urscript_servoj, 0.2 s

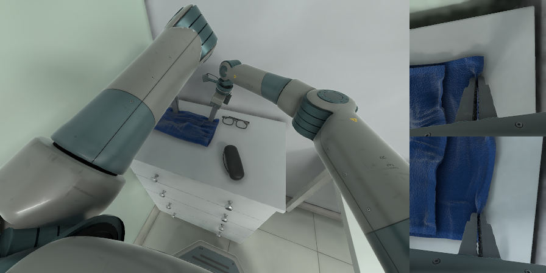R joints 88 -10 -92 48 -81 75 -32, 693 200 857, -2 26 -97, 100 -3 -3, 4. L joints 108 -9 129 73 60 66 38, 696 401 855, -3 -5 -100, 100 -2 -3, 4. Torso joints 628. Base. Camera 130 28 1353, 64 24 -73, 34 -94 0
servoj([1.5336, -0.1702, -1.6113, 0.8374, -1.4179, 1.3082, -0.5568]) # right
rq_move(247) # right
servoj([1.8806, -0.1632, 2.2539, 1.2797, 1.0516, 1.1591, 0.6678]) # left
rq_move(246) # left
set_torso([0.628])
set_base([0.000, 0.000, 0.0000])

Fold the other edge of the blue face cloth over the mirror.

servoj([1.5319, -0.1579, -1.6158, 0.8734, -1.4224, 1.3019, -0.5339]) # right
rq_move(245) # right
servoj([1.8854, -0.1688, 2.2579, 1.3094, 1.0579, 1.1470, 0.6481]) # left
rq_move(244) # left
set_base([0.000, 0.000, 0.0005])
